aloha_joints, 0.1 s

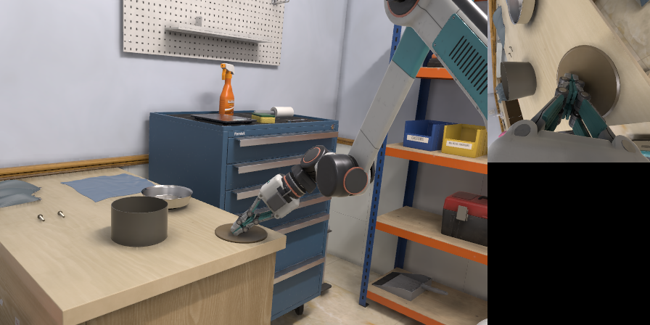R joints 25 51 152 43 70 20, 727 -148 22, 59 43 -69, -55 -40 -73, 0. Torso joints 19. Camera 17 552 390, 70 -69 -20, -69 -72 6
[0.439, 0.898, 2.656, 0.753, 1.216, 0.358, 0.00, 0.019]

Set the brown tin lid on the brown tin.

[0.480, 0.915, 2.630, 0.753, 1.237, 0.332, 0.00, 0.018]
